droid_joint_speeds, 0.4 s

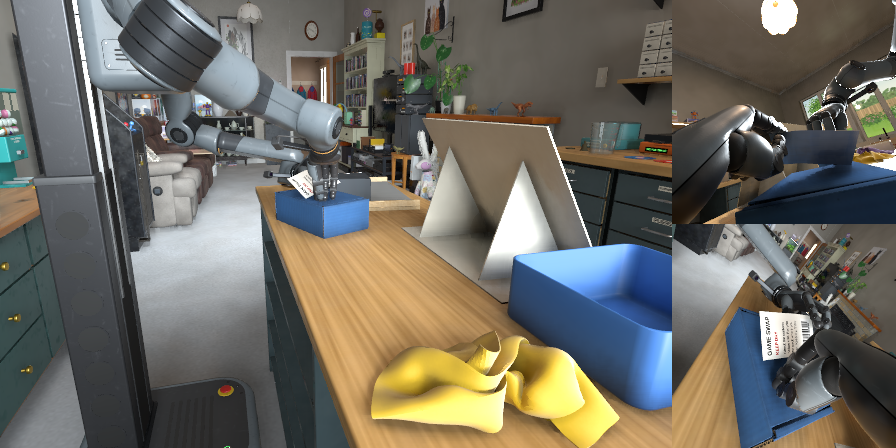R joints 15 67 -52 129 67 -33 -23, 404 -97 892, 5 17 -98, 29 94 18, 0, tips 15 46 121, 24 51 125, 6 50 124, -13 52 121. L joints -3 28 -19 91 136 -58 -91, 434 38 903, 10 -91 -40, -39 33 -86, 15, tips 26 -71 104, 29 -102 125, 6 -104 125, -13 -40 66. Torso joints 748. Base. Camera 194 -1040 1096, 25 93 -27, 97 -26 -1

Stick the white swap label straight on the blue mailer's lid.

[0.00, -0.01, -0.01, -0.02, 0.01, 0.01, -0.02, 1.00, 0.000, 0.000, 0.000, 0.000, 0.000, 0.000, 0.000, 0.000, 0.000, 0.000, 0.000, 0.000, -0.02, 0.02, -0.01, 0.08, -0.01, 0.05, 0.04, 0.84, 0.000, 0.000, 0.000, 0.000, 0.000, 0.000, 0.000, 0.000, 0.000, 0.000, 0.000, 0.000, 0.000, 0.000, 0.000, 0.000]
